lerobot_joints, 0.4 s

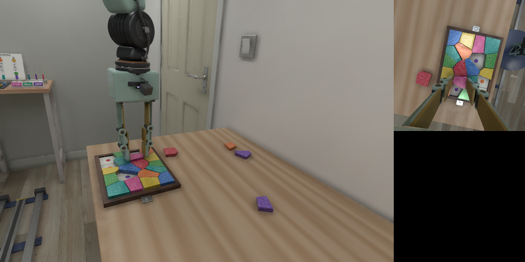R joints -29 42 120 0 19 115, 605 322 47, 0 0 -100, -100 -7 0, 44. Torso joints 154. Camera 470 -277 356, 47 81 -37, 88 -48 7
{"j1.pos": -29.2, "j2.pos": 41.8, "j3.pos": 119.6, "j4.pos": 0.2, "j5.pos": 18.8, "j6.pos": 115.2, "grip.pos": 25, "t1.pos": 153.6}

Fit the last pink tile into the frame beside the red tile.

{"j1.pos": -29.2, "j2.pos": 42.0, "j3.pos": 119.6, "j4.pos": 0.2, "j5.pos": 18.6, "j6.pos": 115.2, "grip.pos": 34, "t1.pos": 153.7}
